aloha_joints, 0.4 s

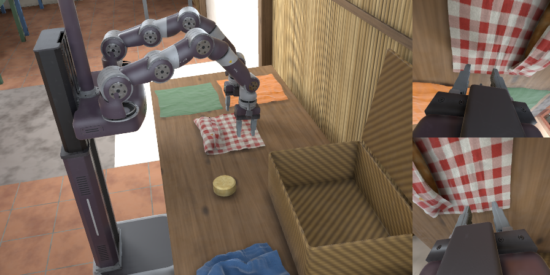R joints -11 79 -20 84 0 42 -78, 532 -95 60, -10 -1 -100, 100 -2 -9, 48. L joints -7 76 -12 80 -1 43 -84, 536 132 57, -11 2 -99, -99 2 11, 48. Torso joints 775. Base. Camera 181 -1540 1011, 11 83 -54, 98 -18 -8
[-0.124, 1.322, -0.211, 1.389, -0.013, 0.749, -1.458, 0.51, -0.195, 1.383, -0.353, 1.468, 0.005, 0.737, -1.363, 0.51, 0.775, 0.000, 0.000, 0.000]

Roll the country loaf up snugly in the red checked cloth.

[-0.119, 1.367, -0.213, 1.318, -0.006, 0.691, -1.468, 0.51, -0.182, 1.411, -0.350, 1.424, 0.004, 0.666, -1.375, 0.51, 0.775, 0.000, 0.000, 0.000]
